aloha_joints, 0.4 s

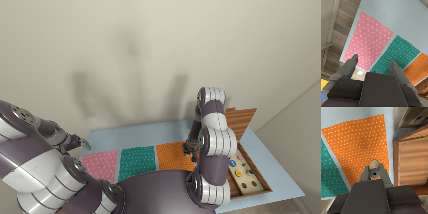R joints 14 38 24 131 -3 -13 -12, 282 -240 150, 0 1 -100, 1 -100 -1, 28. L joints 42 18 5 122 0 35 -22, 307 406 333, 1 0 -100, 34 -94 0, 94. Torso joints 852. Base. Camera 22 -10 929, 68 -9 -72, -14 -99 0
[0.725, 0.312, 0.091, 2.127, 0.005, 0.605, -0.384, 1.00, 0.238, 0.658, 0.421, 2.287, -0.045, -0.221, -0.205, 0.30, 0.852, 0.000, 0.000, 0.000]

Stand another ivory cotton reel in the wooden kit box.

[0.723, 0.312, 0.091, 2.128, 0.003, 0.604, -0.381, 1.00, 0.666, 0.632, 0.459, 2.331, 0.013, -0.274, -0.683, 0.25, 0.852, 0.000, 0.000, 0.000]
